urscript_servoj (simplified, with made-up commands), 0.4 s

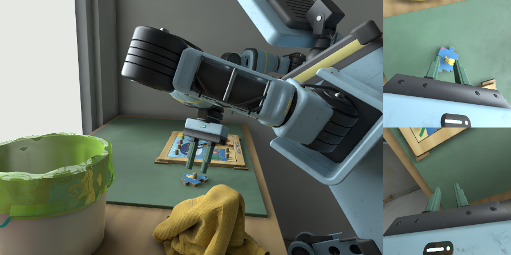R joints 144 44 -99 96 101 -91 123, 560 -236 100, 0 -1 -100, 94 33 0, 33. L joints 152 42 -114 135 98 -97 1, 379 248 48, -2 41 -91, 100 7 1, 33. Torso joints 230. Base. Camera -9 836 348, 55 -79 -26, -81 -58 4
right: servoj([2.5083, 0.7593, -1.7228, 1.6842, 1.7706, -1.5959, 2.1482])
right: rq_move(180)
left: servoj([2.6569, 0.7385, -1.9932, 2.3524, 1.7181, -1.6848, 0.0223])
left: rq_move(178)
set_torso([0.230])
set_base([0.000, 0.000, 0.0000])

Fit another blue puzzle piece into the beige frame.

left: servoj([2.6325, 0.7549, -2.0138, 2.3615, 1.6754, -1.6748, 0.0228])
left: rq_move(250)
set_base([0.000, 0.000, 0.0001])
